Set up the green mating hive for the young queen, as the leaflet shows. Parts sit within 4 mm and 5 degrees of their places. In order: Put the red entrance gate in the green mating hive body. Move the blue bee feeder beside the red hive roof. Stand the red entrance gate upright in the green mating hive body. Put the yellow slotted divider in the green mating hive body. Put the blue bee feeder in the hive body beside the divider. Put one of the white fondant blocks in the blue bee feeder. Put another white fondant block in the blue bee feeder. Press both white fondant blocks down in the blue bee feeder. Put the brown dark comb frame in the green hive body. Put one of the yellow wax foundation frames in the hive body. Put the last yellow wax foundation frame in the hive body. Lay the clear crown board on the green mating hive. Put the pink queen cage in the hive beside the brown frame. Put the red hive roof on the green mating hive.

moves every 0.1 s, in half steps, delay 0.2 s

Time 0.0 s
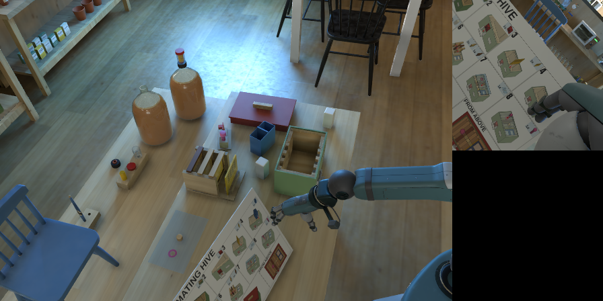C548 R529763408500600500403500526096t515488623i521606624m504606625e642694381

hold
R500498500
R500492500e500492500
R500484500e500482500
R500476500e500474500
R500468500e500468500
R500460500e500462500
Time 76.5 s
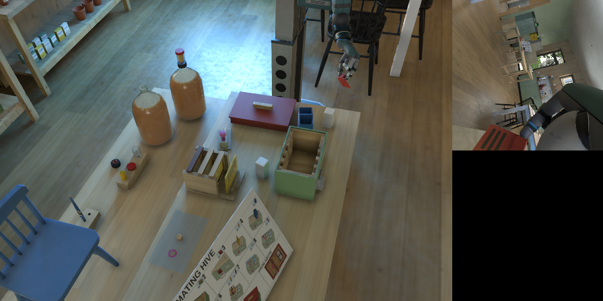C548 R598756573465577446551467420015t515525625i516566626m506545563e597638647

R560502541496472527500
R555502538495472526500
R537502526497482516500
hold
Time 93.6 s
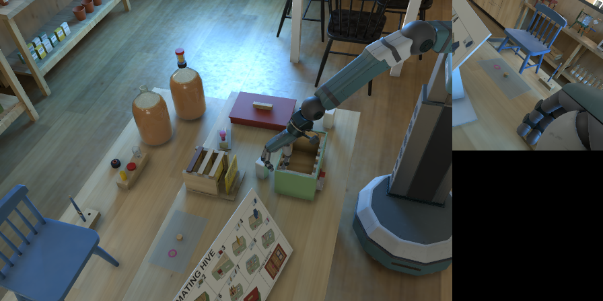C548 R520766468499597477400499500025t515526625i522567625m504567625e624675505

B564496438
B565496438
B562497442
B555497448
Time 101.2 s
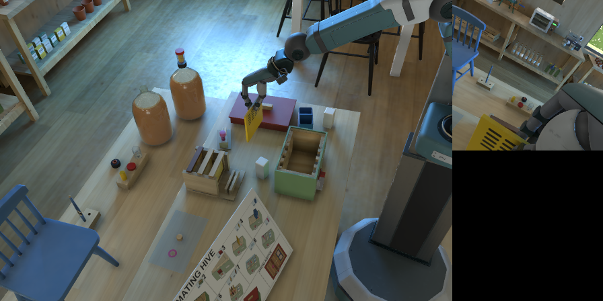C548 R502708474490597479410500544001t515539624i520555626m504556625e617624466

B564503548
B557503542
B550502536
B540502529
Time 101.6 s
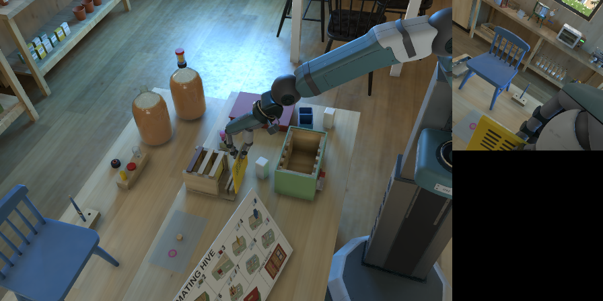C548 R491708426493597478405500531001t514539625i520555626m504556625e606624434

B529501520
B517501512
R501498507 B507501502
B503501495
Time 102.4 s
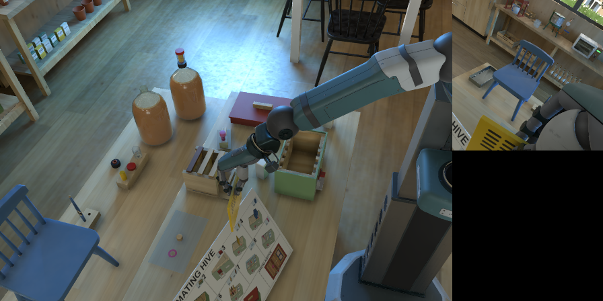C548 R487708401494597478403500526001t514539625i520555626m504556625e601624411

R501500503 B524500454
B528499446
R500500500 B532499439
R498500499 B535498434
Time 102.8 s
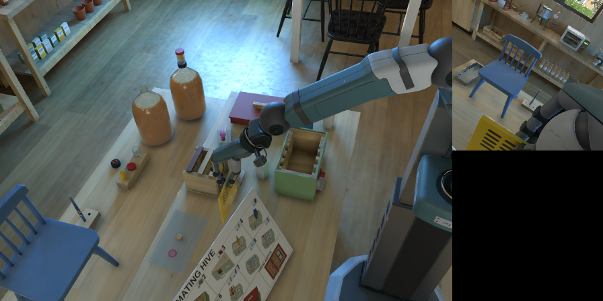C548 R482708409492597479407500536001t514539625i520555626m504556625e597624408

B538498429
B541497422
R499500502 B543497419
R498500499500502500500 B545496415
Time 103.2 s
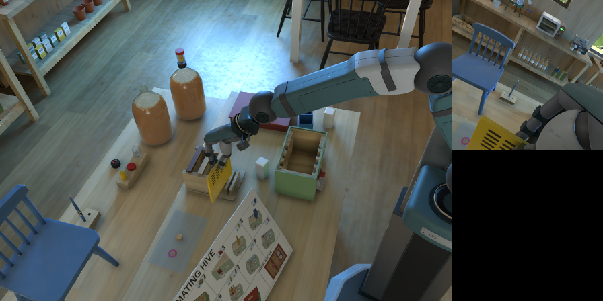C548 R477708426488597481415500552001t514539625i520555626m504556625e589624404

R499500502 B547496413
B548495411
B549495412
B549495412
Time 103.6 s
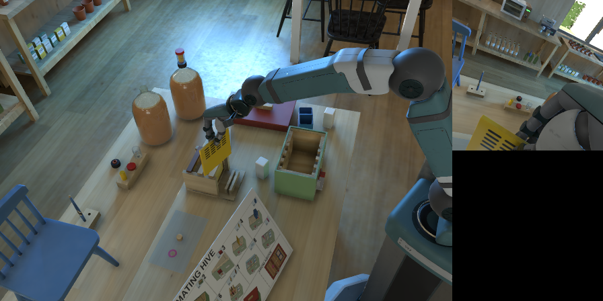C548 R474708449484597484430500572001t514539625i520555626m504556625e578624401

B549495413
B548495413
B548495416
R502500501500500500500 B547496418
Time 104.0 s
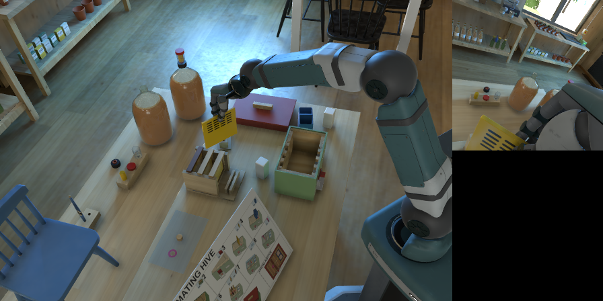C548 R478708474480597489451500587001t514539625i520555626m504556625e566624400

B545496422
B542496425
B540496428
B538497435
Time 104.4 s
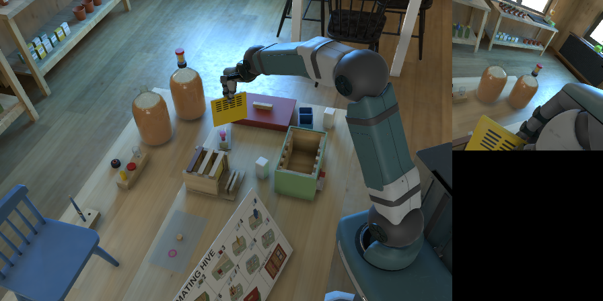C548 R486708495478597494473500596001t514539625i520555626m504556625e554624402

B535497441
Rt502514495i500491497m501495497 B531497446
R500498500 B527498451
B523498460
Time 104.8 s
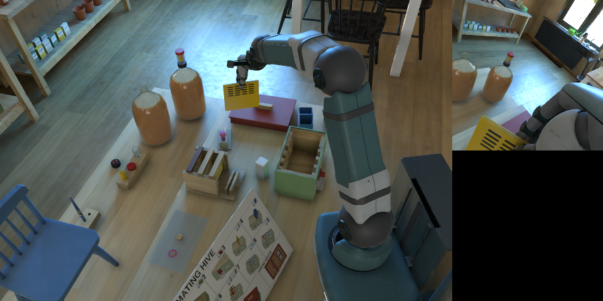C548 R496708510477597498492500600001t514539625i520555626m504556625e545624406

B520498467
B516498473
B511499481
R500500500 B506499489
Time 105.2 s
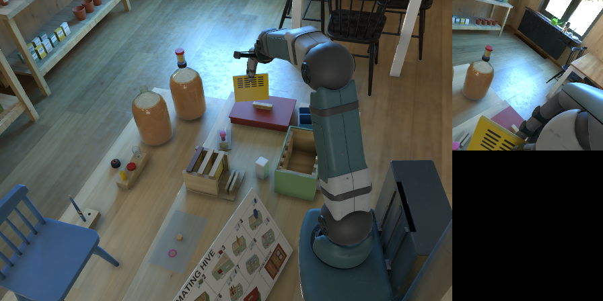C548 R504708518477597501504500600001t515539625i521555626m505556625e540624410

R501500498
hold
hold
hold
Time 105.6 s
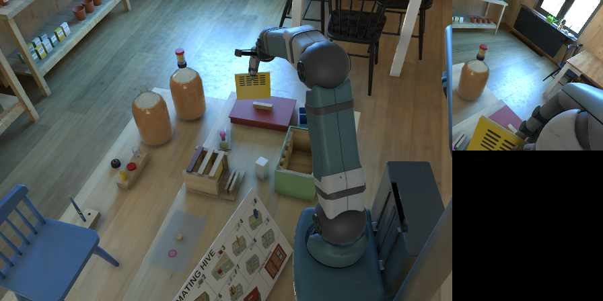C548 R504708520477597501506500600001t515539625i521555626m505556625e538624411

hold
hold
hold
hold
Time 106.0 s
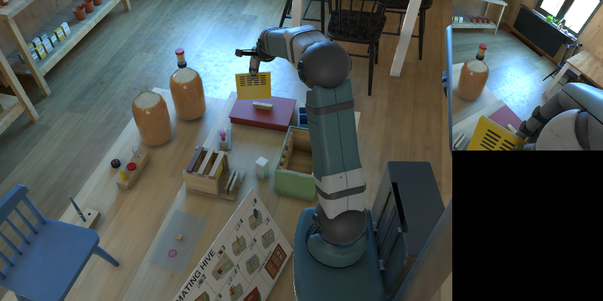C548 R505708520477597501506500600001t515539625i521555626m505556625e538624411

R505504498 B500500500
R535528496500506500500
R566554491502512501500
R584570485503514499500
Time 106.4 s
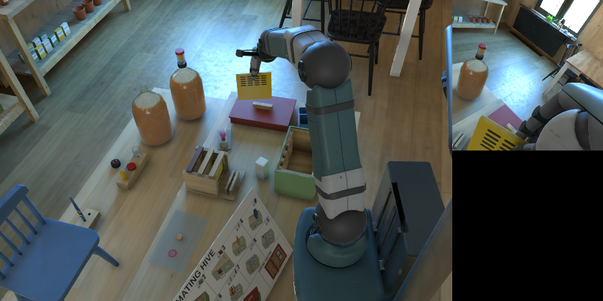C548 R506709520477597501507500600001t515539625i521555626m505556625e538624411

R586570485503514499500
R585570482501514498500
R586572480501514498500
R585572477503514499500
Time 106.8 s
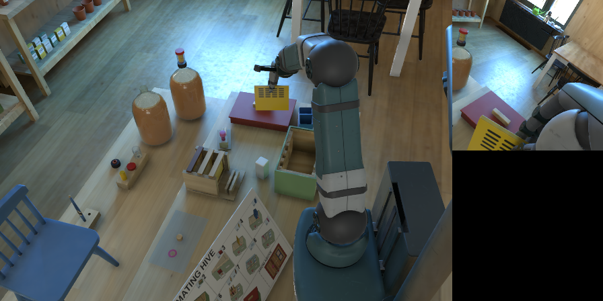C548 R522723517477597505517499599001t515539625i521555626m505556625e542624412

R584572475503514499500
R581572471501514498500
R577572471501514498500
R562570476501512498500
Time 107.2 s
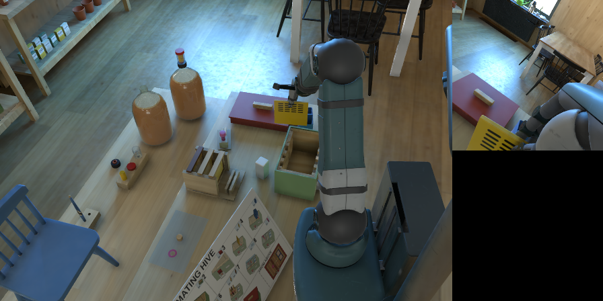C548 R539738513479597509527497596001t515539625i521555626m505556625e546626416

R542564484
R521550492501504498500
R508536497
R503518499
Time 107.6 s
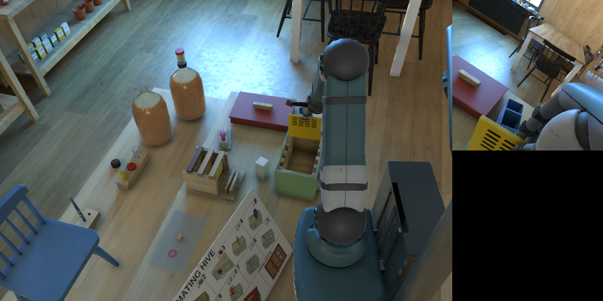C548 R550752509480597510533497594001t515539625i521555626m505556625e551630422

hold
hold
hold
R501504498499502502500
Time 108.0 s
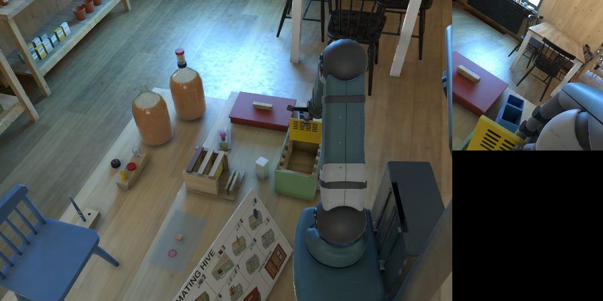C548 R550755509480597511533496594001t515539625i521555626m505556625e551633425

R501510498501504503500
R501514498501504503500
R501514498501504503500
R501512498
R501512498
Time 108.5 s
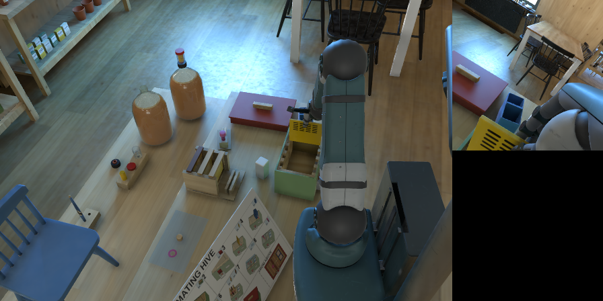C548 R550757508479597512535496594001t515539625i521555626m505556625e551634426

R500514500
R500514500
R500514500
R500512500
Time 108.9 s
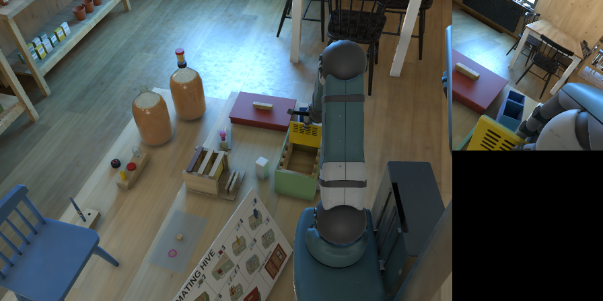C548 R551760508478597512536497593001t515539625i521555626m505556625e552635428

R500508500
hold
hold
hold
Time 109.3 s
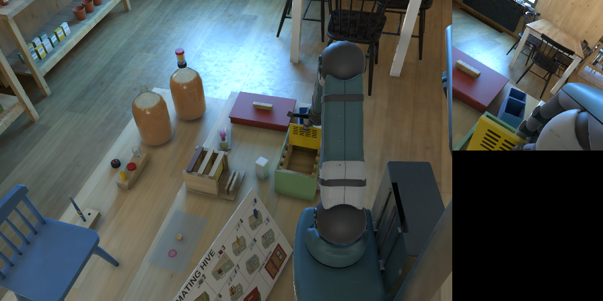C548 R551762508478597512536497593001t515539625i521555626m505556625e552637430

R500516500
R500532500
R500550500
R500558500
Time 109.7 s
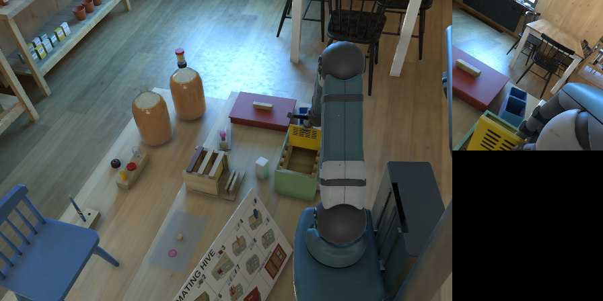C548 R551764508478597512536497593001t515539625i521555626m505556625e552637430

R502564501
R502564501
R500562500
R500556500
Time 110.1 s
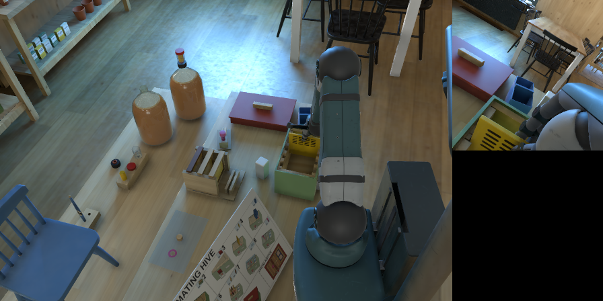C548 R551776508478597512536497593001t515539625i521555626m505556625e552645437

R500542500t502513495i499490496m500495498
R502528501
hold
R501504498
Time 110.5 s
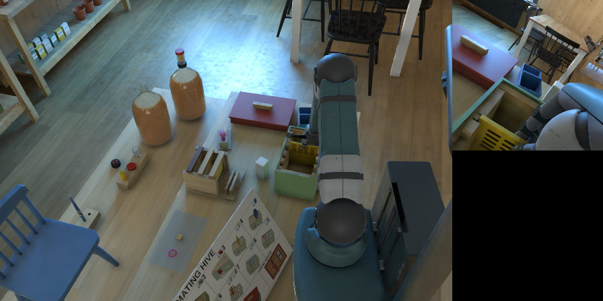C548 R551787508478597512536497593001t515539625i521555626m504556625e553654444

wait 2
Rt502511497i500493498m500497499
Rt500504499i500498499m500499500
Rt500499500i500501500m500501500
Rt500497500i499503500m500503500
Rt500495500i500505500m500505500
